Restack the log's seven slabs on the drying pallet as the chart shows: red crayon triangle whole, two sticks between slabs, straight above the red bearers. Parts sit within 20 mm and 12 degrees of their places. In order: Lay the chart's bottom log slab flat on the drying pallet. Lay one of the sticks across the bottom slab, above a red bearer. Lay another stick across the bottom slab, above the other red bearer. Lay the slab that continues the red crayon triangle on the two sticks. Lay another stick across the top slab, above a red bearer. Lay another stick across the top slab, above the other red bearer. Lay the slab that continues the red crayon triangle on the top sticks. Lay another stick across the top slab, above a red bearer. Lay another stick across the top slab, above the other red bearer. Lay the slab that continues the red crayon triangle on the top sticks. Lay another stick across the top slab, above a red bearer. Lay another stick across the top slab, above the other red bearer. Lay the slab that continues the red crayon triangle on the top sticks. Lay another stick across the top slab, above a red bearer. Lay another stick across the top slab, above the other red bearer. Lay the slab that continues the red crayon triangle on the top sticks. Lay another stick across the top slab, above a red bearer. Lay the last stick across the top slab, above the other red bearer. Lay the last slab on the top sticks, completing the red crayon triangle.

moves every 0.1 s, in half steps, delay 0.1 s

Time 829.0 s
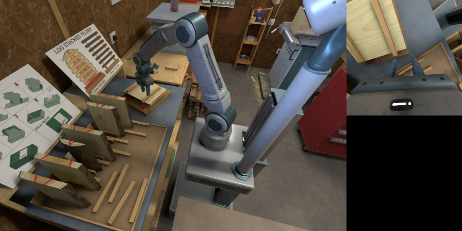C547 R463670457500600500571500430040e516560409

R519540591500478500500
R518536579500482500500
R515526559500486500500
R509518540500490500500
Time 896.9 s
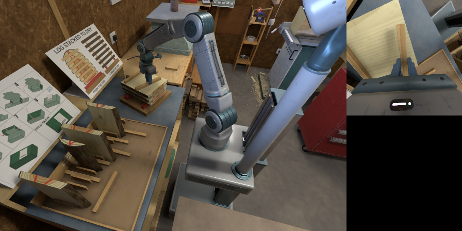C547 R468661472501600501570500429017e526562421

R511520544499474502500
R507518529499482502500
R502512511500490500500
R500504503
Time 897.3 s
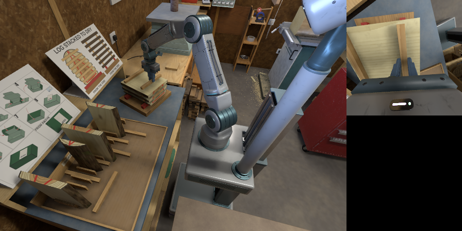C547 R470665480500600500582500442017e526565427

hold
hold
R498508499
R500518497
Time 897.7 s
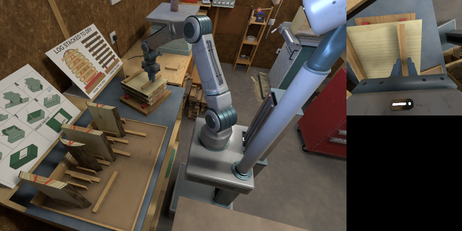C547 R470665480500600500582500443017e526565427

R500518497
R500512500500500500517
R500506500
hold
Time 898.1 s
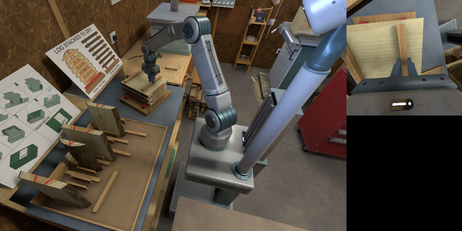C547 R470669480500600500582500443032e525566428

hold
R500494500
R500472500
R496448495500504500516
